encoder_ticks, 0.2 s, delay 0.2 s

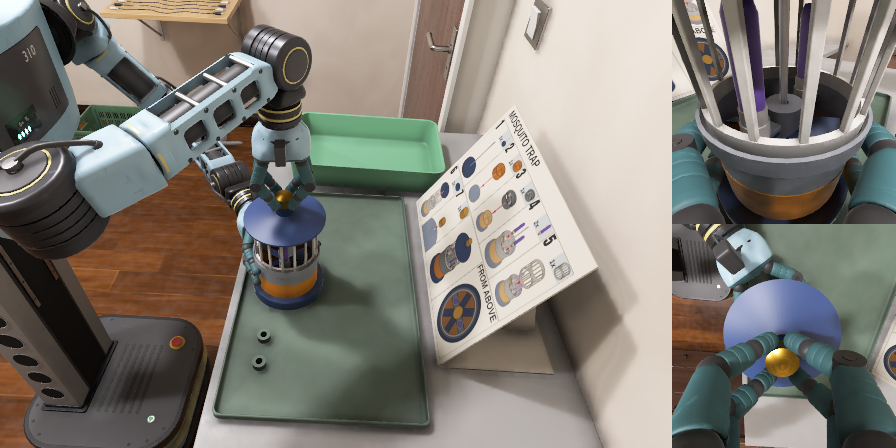R joints 94 22 -79 74 -91 103 -134, 542 -95 221, 1 0 -100, 99 10 1, 4, tips 19 -12 131, 19 8 131, -19 12 132, -19 -14 131. L joints 27 21 -57 92 -145 12 -91, 535 -90 61, 59 -78 -20, -80 -60 0, 106, tips 18 61 131, 19 -61 131, -19 -60 132, -19 59 132. Torso joints 705. Base. Camera 629 -642 673, -1 73 -68, 100 4 4
3112,2297,1150,2889,1016,3215,528,4,19,-12,131,19,8,131,-19,12,132,-19,-14,131,2360,2292,1399,3098,404,2186,1009,106,18,61,131,19,-61,131,-19,-60,132,-19,59,132,705,0,0,2048

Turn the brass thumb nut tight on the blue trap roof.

3110,2296,1152,2888,1015,3218,1259,0,19,-4,128,19,1,127,-19,1,128,-19,-4,127,2359,2292,1398,3097,403,2187,1008,91,18,47,134,19,-35,135,-19,-26,135,-19,26,135,705,0,0,2048
